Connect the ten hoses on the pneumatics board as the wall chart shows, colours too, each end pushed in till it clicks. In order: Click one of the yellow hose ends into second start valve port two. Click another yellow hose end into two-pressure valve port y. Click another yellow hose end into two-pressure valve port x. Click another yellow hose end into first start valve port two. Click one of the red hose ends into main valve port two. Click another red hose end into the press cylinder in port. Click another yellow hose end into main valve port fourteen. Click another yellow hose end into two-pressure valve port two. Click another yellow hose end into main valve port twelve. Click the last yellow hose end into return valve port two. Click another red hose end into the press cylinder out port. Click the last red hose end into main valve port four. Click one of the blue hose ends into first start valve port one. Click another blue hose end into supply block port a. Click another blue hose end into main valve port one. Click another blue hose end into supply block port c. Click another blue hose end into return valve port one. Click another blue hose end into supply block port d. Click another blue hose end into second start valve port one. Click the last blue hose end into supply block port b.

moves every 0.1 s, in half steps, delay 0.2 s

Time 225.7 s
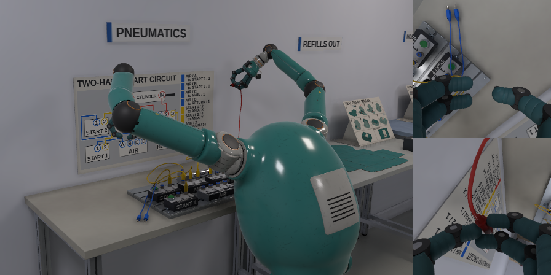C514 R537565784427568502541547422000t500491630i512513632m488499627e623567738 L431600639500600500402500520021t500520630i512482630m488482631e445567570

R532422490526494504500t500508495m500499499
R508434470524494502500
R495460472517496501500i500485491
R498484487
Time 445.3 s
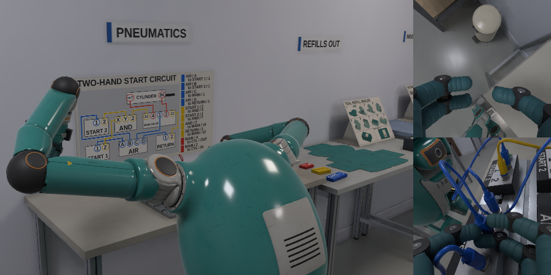C514 R510646654470545416420536548000t500491630i512512632m488497628e593597674 L392600546472596502507500600022t500520629i512481631m488481631e407580479

Rt500515489i500482491m500495496
Rt500510492i500488493m500501498
R499498502500500500500t500498498i500498497m500512501
R499494502t500491499i500505498m500520502
R500490503t500489500i500506499m500518503
R502486504t500490501i500507500m500516504
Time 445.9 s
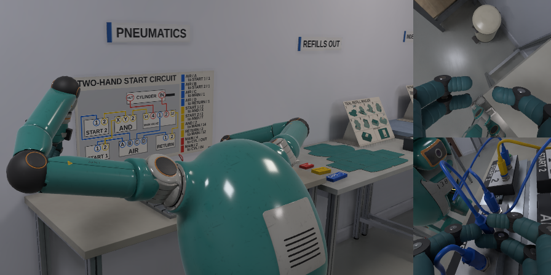C514 R510645654470544416420536548000t500490630i512513632m488500628e592597674 L392600546472596502507500600022t500520629i512481631m488481631e407580479

R505480507t500495500i500503500m500509502
R507464514t500499500m500502501
R507448519t500501500m500499500
R511440528
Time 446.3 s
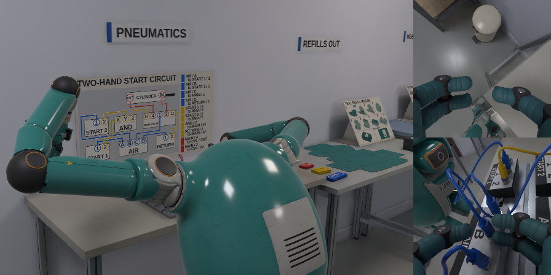C514 R510642655470544416420536548023t500479630i512519631m488520631e593596674 L392600546472596502507500600022t500520629i512481631m488481631e407580479

R520436535503502497500
R532438546506508487500
R544444553512516476500
R552452547516526466500
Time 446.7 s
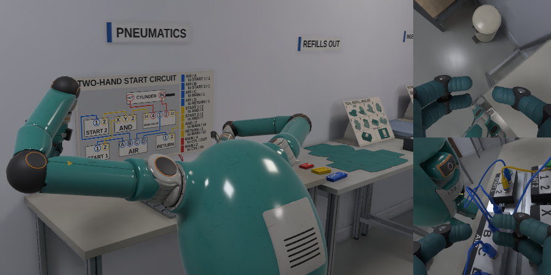C514 R513630661469546416420536549022t500480630i512519630m488519631e595592673 L392600546472596502507500600022t500520629i512481631m488481631e407580479

R558458537521532460500
R562460532522536459500
R562462535521542460500
R567464536522546461500
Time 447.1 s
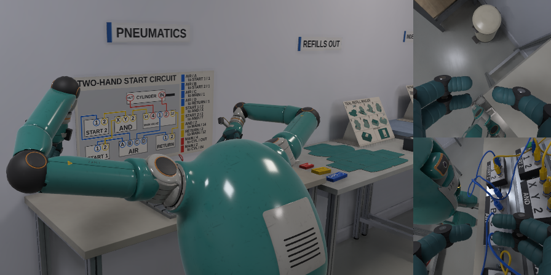C514 R524619671468562428441546566021t500480630i512519630m488519631e602585667 L392600546472596502507500600022t500520629i512481631m488481631e407580479

R567464536523546464500
R567466536523548467500
R567468536525550471500
R565468535524552475500
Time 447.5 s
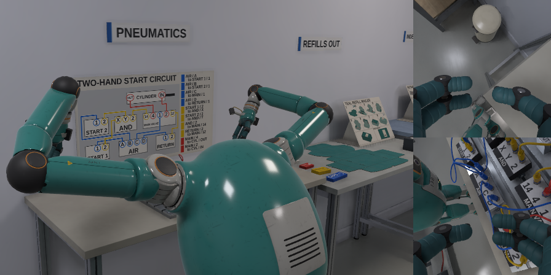C514 R538612679468581451480545587021t500480630i512519630m488519631e611579659 L392600546472596502507500600022t500520629i512481631m488481631e407580479

R565468535524554478500e531494463
R567468536524554481500
R567468536526554485500
R565468535526554488500
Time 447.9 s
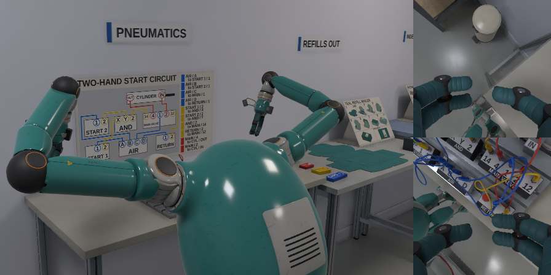C514 R553605687472594479524528593021t500480630i512519630m488519631e618576650 L392600546472596502507500600022t500520629i512481631m488481631e407580479

R562470532525552492500
R556474530522546495500
R549476529521540497500
R543480526514528499500
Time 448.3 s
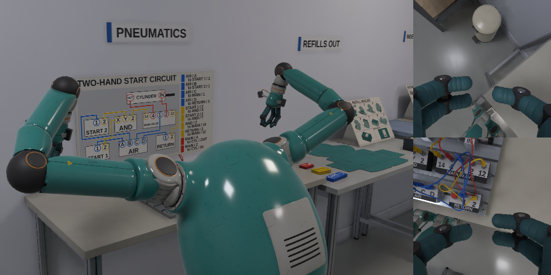C514 R567598695477597507561508579021t500480630i512519630m488519631e624574640 L392600546472596502507500600022t500520629i512481631m488481631e407580479

R537482521507514501500e505504494
R524490512
hold
R500500500
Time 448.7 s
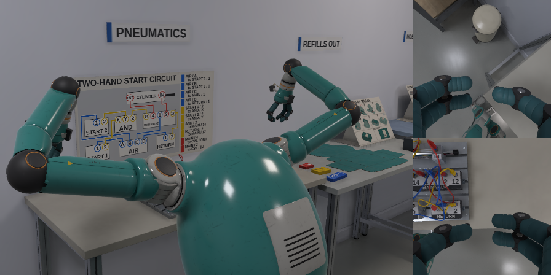C514 R577593701481596522577500564021t500480630i512519630m488519631e627574636 L392600546472596502507500600022t500520629i512481631m488481631e407580479

hold
hold
hold
hold
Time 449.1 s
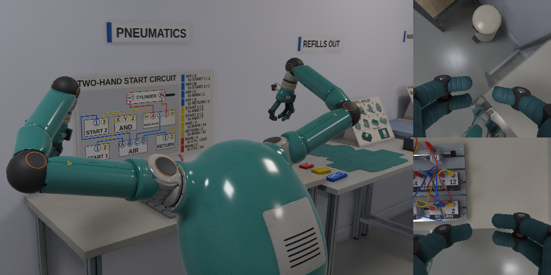C514 R578593701481596523577500564021t500480630i512519630m488519631e627574636 L392600546472596502507500600022t500520629i512481631m488481631e407580479

hold
hold
hold
hold
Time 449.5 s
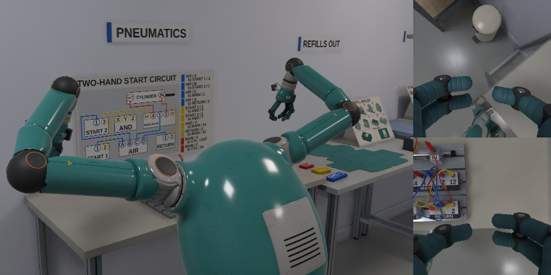C514 R578593701481596523577500564021t500480630i512519630m488519631e627574636 L392600546472596502507500600022t500520629i512481631m488481631e407580479

hold
hold
hold
hold
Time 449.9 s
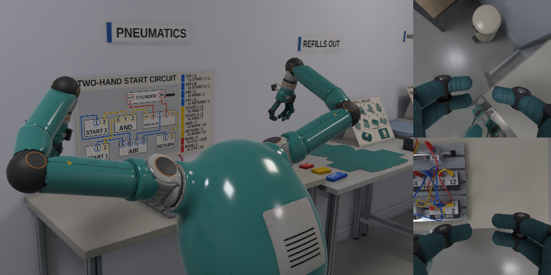C514 R578593701481596522577500564021t500480630i512519630m488519631e627574636 L392600546472596502507500600022t500520629i512481631m488481631e407580479

done
